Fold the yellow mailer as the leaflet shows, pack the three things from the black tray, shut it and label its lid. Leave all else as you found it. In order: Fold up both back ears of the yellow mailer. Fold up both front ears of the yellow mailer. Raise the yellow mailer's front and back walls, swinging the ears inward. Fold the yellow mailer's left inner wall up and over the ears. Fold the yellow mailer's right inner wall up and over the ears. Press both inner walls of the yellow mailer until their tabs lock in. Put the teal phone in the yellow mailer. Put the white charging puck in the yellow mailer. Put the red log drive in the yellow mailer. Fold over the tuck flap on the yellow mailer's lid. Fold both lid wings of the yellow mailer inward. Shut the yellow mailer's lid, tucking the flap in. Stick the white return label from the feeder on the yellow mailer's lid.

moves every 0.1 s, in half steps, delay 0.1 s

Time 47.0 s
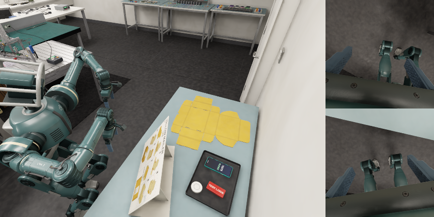C541 R429702408500600500497500400110e408659337 L410693483499600500497500400110e361629540

hold
E491501
E468503
E434506
E400510
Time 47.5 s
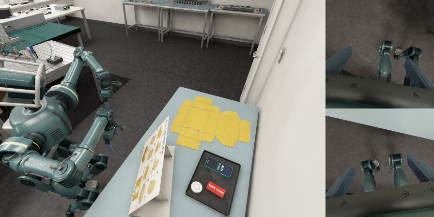C541 R429702408500600500497500400110e408659337 L410693483499600500497500400110e361629540

E375512
E362513
E364513
E381511
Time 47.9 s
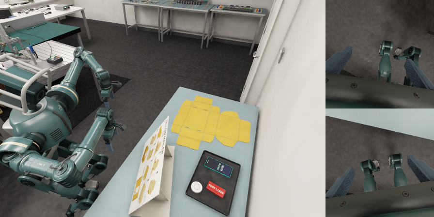C541 R429702408500600500497500400110e408659337 L410693483499600500497500400110e361629540

E412509
hold
hold
hold
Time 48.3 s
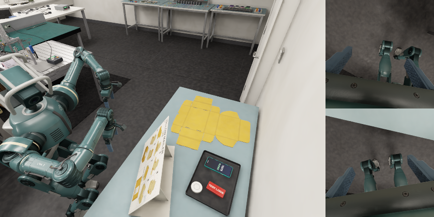C541 R429702408500600500497500400110e408659337 L410693483499600500497500400110e361629540

hold
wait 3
R500498500 L500498500
R500488500e500488500 L500488500e500488500
R500472500e500472500 L500472500e500470500
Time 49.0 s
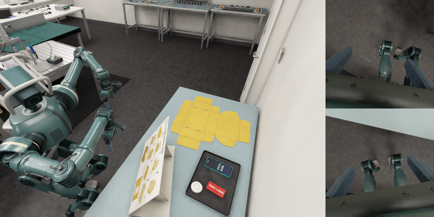C541 R429702408500600500497500400110e408658337 L410693483499600500497500400110e361628540

R500456500e500456500 L500456500e500458500
R500448500e500452500 L500448500e499454498
R500448500e498452501 L500448500e497454499
R500452500e500456500 L500452500e499456498
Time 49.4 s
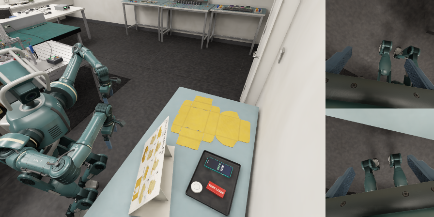C541 R429692408500600500497500400110e408648337 L410683483499600500497500400110e361619540

R500460500e500460500 L500458500e500458500
R500464500e500462500 L500464500e503460501
R500476500e502468499 L500476500e504464502
hold
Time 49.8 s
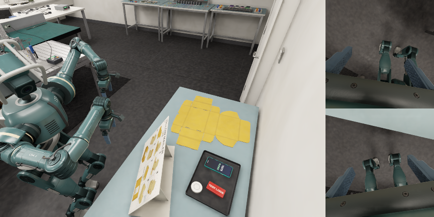C541 R429683408500600500497500400110e408640337 L410675483499600500497500400110e361610540

hold
R500500500
hold
hold
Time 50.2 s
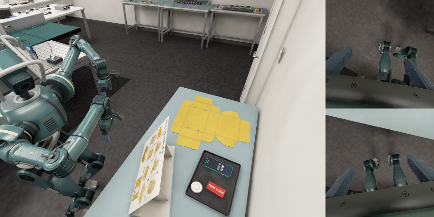C541 R429683408500600500497500400110e408640337 L410674483499600500497500400110e361610540

hold
L501498502
L502498506500498500500
L501498512499494498500
L502496518498492497500e482506509
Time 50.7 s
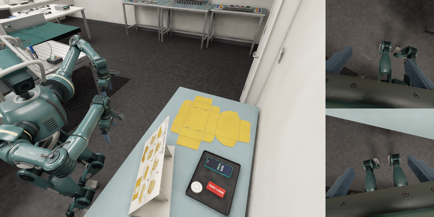C541 R429683408500600500497500400110e408640337 L410674484499600500498500400110e360611541

L502496525498490497500e475504509
L503494529498488497500e473506511
L503496534498486497500e471512514
L503496537495486496500e469516518
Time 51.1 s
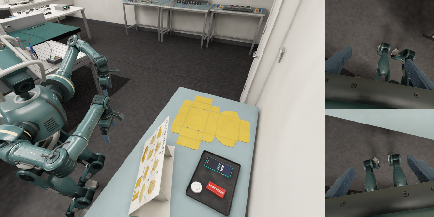C541 R429683408500600500497500400110e408640337 L410673489502600498506498400110e355612543

L502498539495484496500e466520520
L501498540493484497500e464522519
L499502542491482497500e463530520
L498504540491482497500e464536522
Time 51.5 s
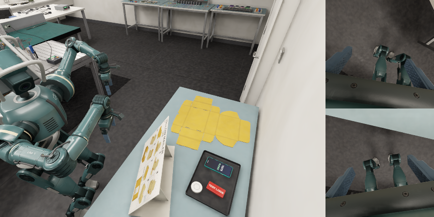C541 R429683408500600500497500400110e408640337 L411673498505600494517493402110e347618548

L497508538491484497500e467540522
L499512534489486498500e471544522
L500518529484486498500e474550519
L500522522486488500500e483554518
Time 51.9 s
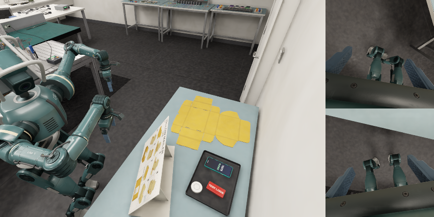C541 R429683408500600500497500400110e408640337 L411675505508599486528484405110e341627552

L500524514486490500500e489558517
L503526508486494500500e497558514
L507528500484496501500e503558512
L509530492485500503500e516556509
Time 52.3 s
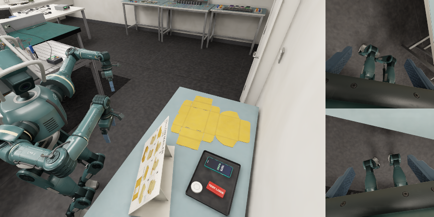C541 R429683408500600500497500400110e408640337 L411680508510596475534473410110e340640555

L512530482488502503500e523558509
L514528474489506502500e531552506
L516524470491508501500e536544500
L518522466494510502500e542540498
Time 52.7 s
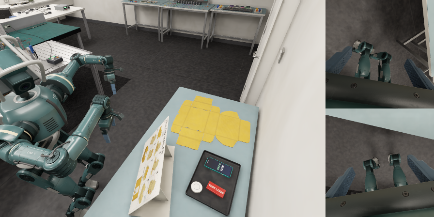C541 R429683408500600500497500400110e408640337 L414686503507594466532466412110e345651556

Re498498501 L519522461495512503500e550534496
Re498498501 L520518458499516503500e552522492
L519512456503518501500e555516490
L518510459506518501500e557506488
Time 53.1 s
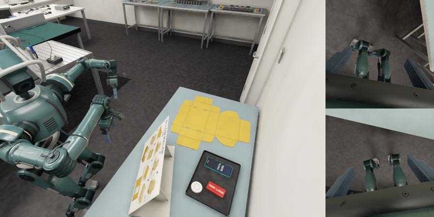C541 R429683408500600500497500400110e408639337 L418690495502593464524464410110e356656555

L518510462508516502500e556498487
Re500502500 L517506467512514499500e552488485
L516502470513514498500e549484484
Re500500500 L515500476513514498500e544478483
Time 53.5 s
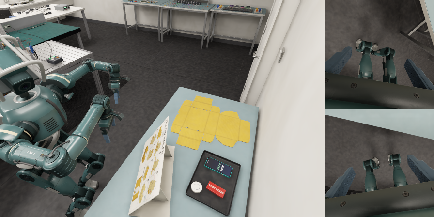C541 R429683408500600500497500400110e408639337 L421692488498595470513471405110e368654551

L513500479513514498500e538474482
L513498484515512497500e536470481
L512496489517510496500e531472485
L511494495518508498500e528470484
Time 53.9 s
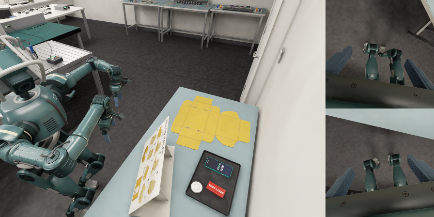C541 R429683408500600500497500400110e408639337 L424692484497598481504481402110e375649548

L511494498515506497500e522470486
L510496501515504497500e519472485
L508494502515504497500e516474487
L508494502512504497500
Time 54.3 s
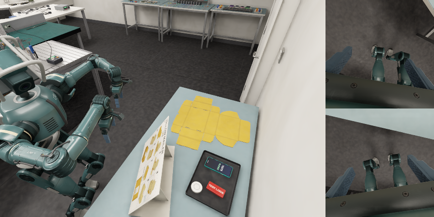C541 R429683408500600500497500400110e408639337 L426691483498600493499493400110e380643545

L507494503508504497500e509480489
L505496504506502498500
L504498502506500498500
hold
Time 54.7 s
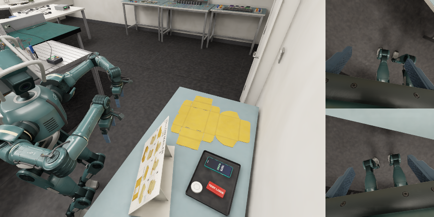C541 R429683408500600500497500400110e408639337 L428689484500600499497499400110e381640543

L500500500
hold
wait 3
B501502499
B502505498
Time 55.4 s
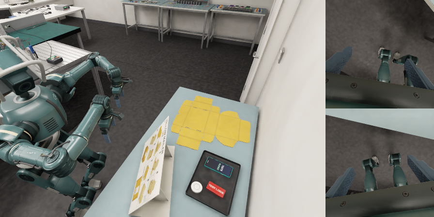C541 R429683408500600500497500400110e408639337 L428689484500600500497500400110e382640543

B503507498
B504509497
B505511496
B506513495
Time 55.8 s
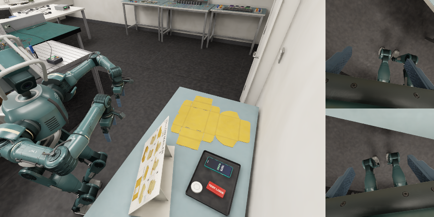C541 R430683410500600500496500400110e409639340 L430689486500600500496500400110e384640547

B507514495
B508516494
B508519493
B509521492
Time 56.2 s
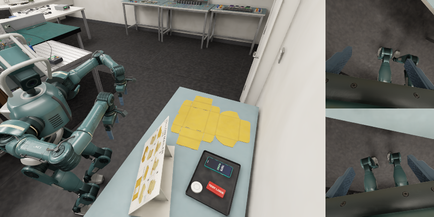C541 R433683414500600500494500400110e411639345 L434689491500600500495500400110e390640552

B510522492
B511524492
B512526491
B513527490
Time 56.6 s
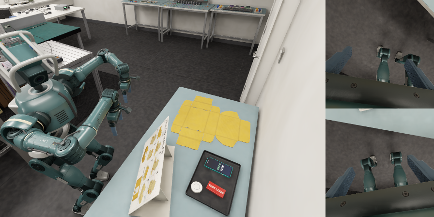C541 R438683421500600500492500400110e414639353 L440689498500600500492500400110e398640560

B514529489
B514530489
B515532488
B515533488
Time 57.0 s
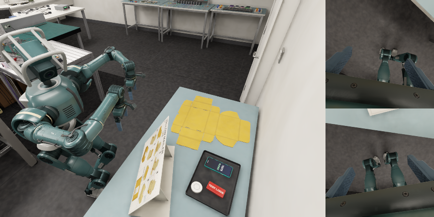C541 R444683430500600500489500401110e418639363 L449689506500600500489500401110e409640570

B516535487
B516536487
B517536487
B518537487
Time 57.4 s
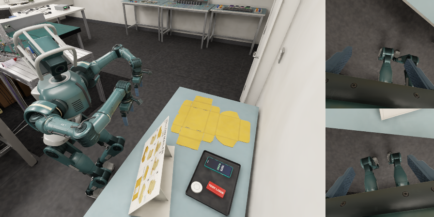C541 R451683439500600500485500401110e421639371 L458689515500600500486500401110e419640579

B518538486
B518540485
B518540485
B519540485
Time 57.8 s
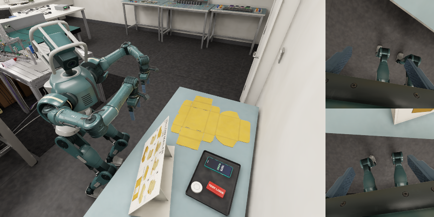C541 R460683451500600500481500402110e429639386 L471689527500600500481500402110e437640594

B520541485
B520541485
B519542485
B519542485
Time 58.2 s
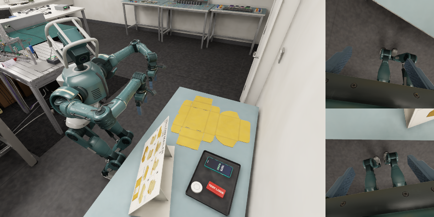C541 R471683462500600500476500403110e436639399 L485690537500600500477500403110e453640606

B519542485
B520542485
B520541485
B520541485
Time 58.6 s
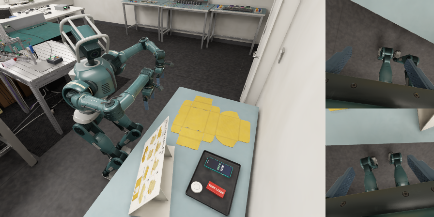C541 R481683473500600500472500404110e444639411 L499689547500600500473500404110e470640617

B519541485
B518541485
B518540485
B518539486
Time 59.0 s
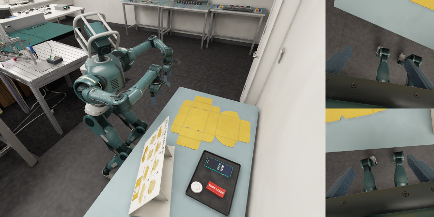C541 R492683483500600500468500405110e452639423 L513690556500600500469500405110e487640628

B519538486
B518537486
B517536486
B516535487
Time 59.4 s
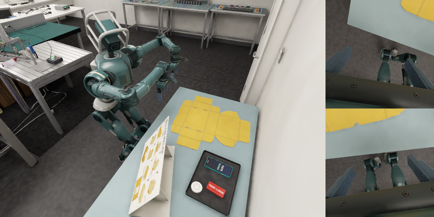C541 R502683492500600500464500407110e460639433 L526690564500600500465500406110e504640636

B516534488
B515533488
B515532488
B514531489
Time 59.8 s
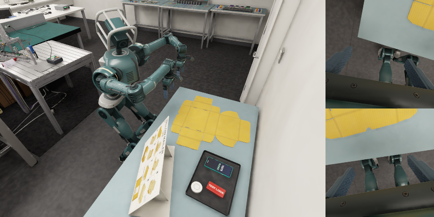C541 R512683499500600500461500408110e467639442 L538690571500600500461500408110e518640644

B513529490
B512527490
B512525491
B511524491
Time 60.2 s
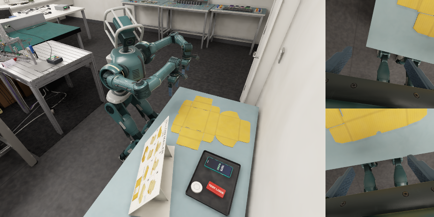C541 R520683505500600500458500409110e474639449 L549689576500600500458500409110e531640649

B510522492
B509520493
B509518494
B508516494
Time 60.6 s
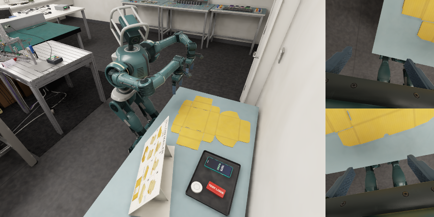C541 R526683509500600500456500410110e478639454 L556690580500600500457500410110e538640652

B507515494
B505513495
B504511496
B504508497
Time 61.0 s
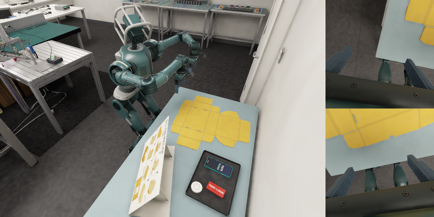C541 R531683513500600500454500411110e482639458 L562690582500600500455500411110e546640656

B503506498
B502504499
hold
hold
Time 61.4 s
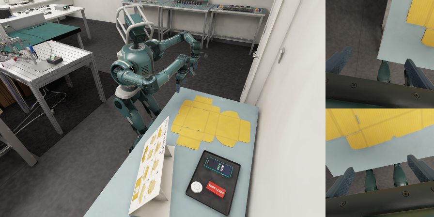C541 R533683514500600500454500411110e483639459 L564690583500600500454500411110e548640657

hold
E504502
E523514
E552531
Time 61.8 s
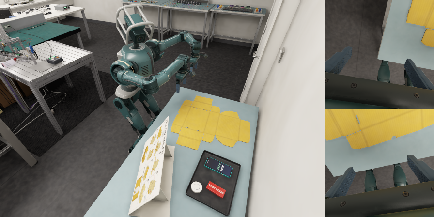C541 R532683514500600500454500411110e483639459 L564689583500600500454500411110e548640656

E578546
E587550
E572542
hold
